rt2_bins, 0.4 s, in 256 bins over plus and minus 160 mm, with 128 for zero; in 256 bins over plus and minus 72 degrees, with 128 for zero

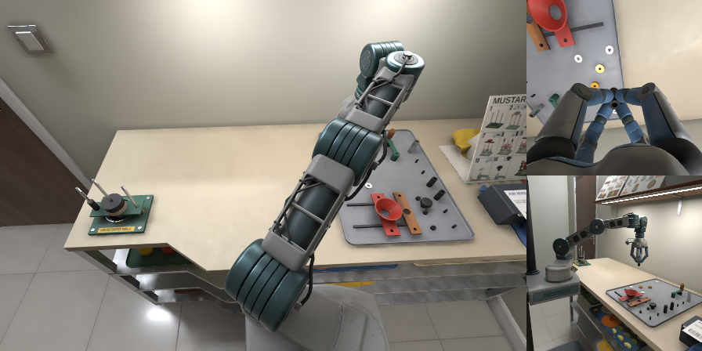R 569 -133 192, 7 -2 -100, 81 58 5, 11, tips 0 -15 156, 15 0 156, 0 15 157, -15 0 156. Base. Head -3 52. Camera 15 160 728, 62 -3 -78, -5 -100 0

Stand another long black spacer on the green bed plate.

0 115 203 140 128 128 131 255 128 128 128 128 128 128 128 128 128 128 128 128 128 128 128 128 128
